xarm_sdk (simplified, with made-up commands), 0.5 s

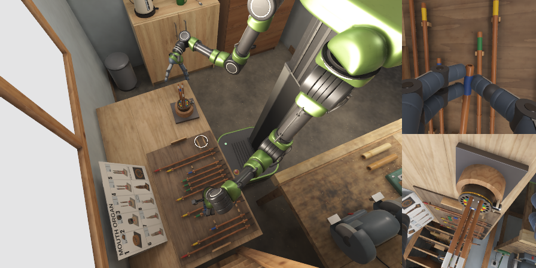R 464 -377 936, 18 66 -73, -90 -19 -39, 126, tips 0 -75 146, 12 74 147, -12 74 147. L 509 402 889, 22 26 -94, 1 -97 -26, 4, tips 0 10 145, 12 -11 146, -12 -11 146. Base. Camera 559 502 1911, -12 -43 -90, -96 28 0
right.set_servo_cartesian([463.6, -377.3, 936.4, -152.2, 34.1, -62.0])
right.set_gripper_position(850)
right.move_thumb(0.0, -75.4, 145.8)
right.move_index(11.5, 73.8, 147.0)
right.move_middle(-11.5, 73.9, 147.0)
left.set_servo_cartesian([508.7, 401.5, 889.5, -164.5, -12.4, -2.6])
left.set_gripper_position(24)
left.move_thumb(0.0, 9.7, 144.9)
left.move_index(11.5, -11.0, 146.3)
left.move_middle(-11.5, -11.1, 146.3)
base.move(0.0, 0.0, 0.0)

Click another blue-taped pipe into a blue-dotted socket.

right.set_servo_cartesian([463.8, -377.3, 936.4, -152.2, 34.1, -62.0])
right.move_thumb(0.0, -74.5, 145.7)
right.move_index(11.5, 73.7, 147.1)
right.move_middle(-11.5, 73.8, 147.0)
left.set_servo_cartesian([519.2, 279.4, 965.0, -169.0, -28.3, -11.1])
left.set_gripper_position(0)
left.move_thumb(0.0, -3.4, 138.9)
left.move_index(11.5, 0.6, 141.4)
left.move_middle(-11.5, -0.3, 141.9)
base.move(-0.1, 0.0, 0.0)
